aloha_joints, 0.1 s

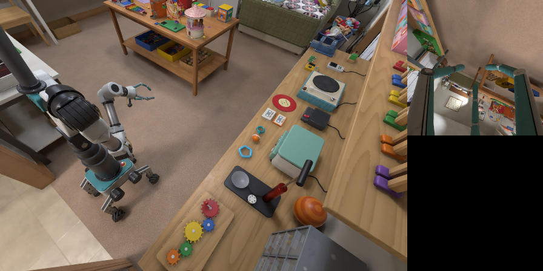R joints 13 2 -56 126 -38 -96 -43, 525 4 782, 77 -7 -63, 9 100 0, 60, tips 0 -36 200, 31 18 199, -31 18 200. Torso joints 238. Base. Camera -5 -830 1661, 47 30 -83, 61 -79 6
[0.233, 0.036, -0.970, 2.196, -0.665, -1.678, -0.758, 0.34, 0.000, -0.036, 0.200, 0.031, 0.018, 0.199, -0.031, 0.018, 0.200, 0.238, 0.000, 0.000, 0.000]

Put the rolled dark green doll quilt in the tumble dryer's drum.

[0.233, 0.037, -0.968, 2.197, -0.662, -1.677, -0.758, 0.34, 0.000, -0.036, 0.200, 0.031, 0.018, 0.199, -0.031, 0.018, 0.200, 0.238, 0.028, -0.007, 0.000]
